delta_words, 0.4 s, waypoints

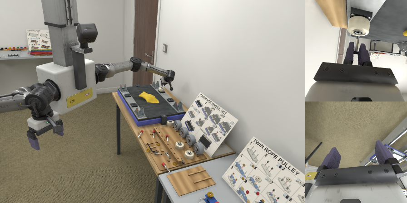R -370 533 662, 0 100 0, -51 0 -86, 94. L 153 770 1863, -28 72 64, -92 -1 -40, 15. Base. Camera 932, 3 46 89, 100 -7 0

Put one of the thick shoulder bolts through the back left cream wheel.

R right 0 L down 5 away 2 tipaway 1 close 15 B500500500
